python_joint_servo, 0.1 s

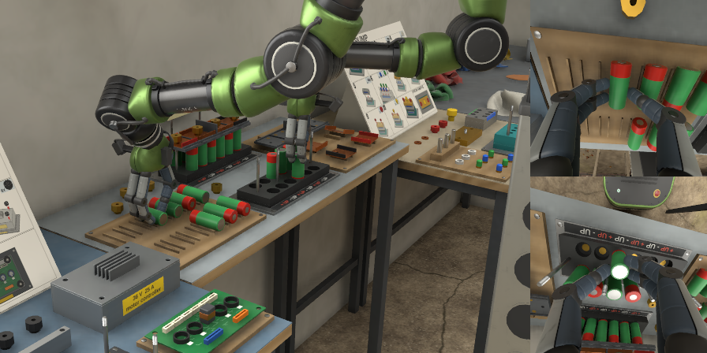R joints -25 -9 100 -37 -102 -77, 384 -144 928, -1 3 -100, -14 99 3, 19, tips 0 -19 145, 12 16 146, -12 18 146. L joints 1 19 58 39 -87 74, 555 156 881, 0 0 -100, -17 -99 0, 23, tips 0 20 145, 12 -20 147, -12 -20 147. Torso joints 816. Base. Camera -150 1258 1463, 37 -85 -37, -91 -41 2
right.servo_j([-0.444, -0.150, 1.750, -0.647, -1.776, -1.349])
right.gripper.move(0.019)
right.move_thumb(0.000, -0.019, 0.145)
right.move_index(0.012, 0.016, 0.146)
right.move_middle(-0.012, 0.018, 0.146)
left.servo_j([0.010, 0.333, 1.019, 0.686, -1.512, 1.293])
left.gripper.move(0.023)
left.move_thumb(0.000, 0.020, 0.145)
left.move_index(0.012, -0.020, 0.147)
left.move_middle(-0.012, -0.020, 0.147)
torso.move(0.816)
base.move(0.000, 0.000, 0.000)

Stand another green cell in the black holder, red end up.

right.servo_j([-0.444, -0.150, 1.749, -0.647, -1.776, -1.349])
right.gripper.move(0.023)
right.move_thumb(0.000, -0.021, 0.145)
right.move_index(0.012, 0.018, 0.146)
right.move_middle(-0.012, 0.020, 0.146)
left.servo_j([0.010, 0.336, 1.014, 0.685, -1.509, 1.292])
left.gripper.move(0.008)
left.move_thumb(0.000, 0.019, 0.145)
left.move_index(0.012, -0.018, 0.146)
left.move_middle(-0.012, -0.018, 0.147)
